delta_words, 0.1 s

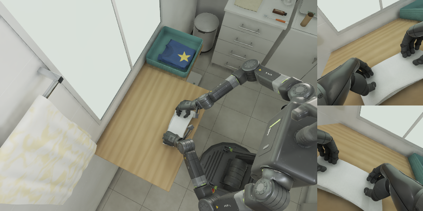R 88 1372 510, -11 97 -23, -90 -1 43, 20, tips 15 29 125, 21 64 126, 4 65 125, -13 66 121, -27 67 109. L 25 1372 374, 11 97 23, 90 0 -44, 19, tips 15 -30 124, 21 -64 125, 5 -64 125, -13 -65 121, -27 -67 109. Base. Camera 1405, -4 92 39, 100 4 0

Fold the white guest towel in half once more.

R right 12 down 1 near 5 tipnear 1 close 1t500500500i500500500m500499500r500500500l500500500 L right 11 down 1 near 5 tipaway 0 open 1t500500500i500500500m500500501r500500500l500500500
